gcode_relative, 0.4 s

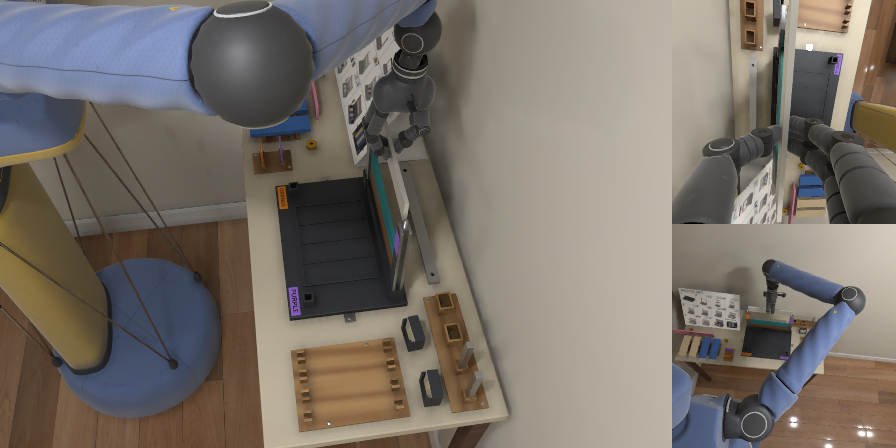R 747 -299 1185, -8 1 -100, -99 8 8, 1, tips 0 -12 176, 15 12 178, -15 12 178. Base. Camera 455 -1075 2066, 13 57 -81, 97 -22 0

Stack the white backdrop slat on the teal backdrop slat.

G91 G1 X0.0 Y0.1 Z-9.3 A0.0 B0.0 C0.0 S0.0
